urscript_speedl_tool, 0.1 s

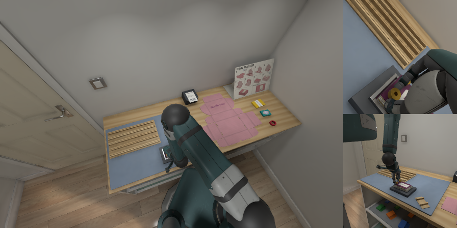R -27 951 267, -3 100 -1, -54 -1 84, 8, tips 17 31 123, 16 66 125, 6 44 63. Base. Head 26 57. Camera 1023, 0 84 54, 100 0 0

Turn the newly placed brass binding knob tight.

speedl(in_tool([0.005, 0.001, 0.000, -0.42, -1.22, -1.72]), a=5)
rq_move(224)
set_thumb([0.000, 0.000, 0.000])
set_index([0.000, 0.000, 0.000])
set_middle([0.000, 0.000, 0.000])
set_base([0.000, 0.000, 0.00])
set_head([0.00, 0.00])
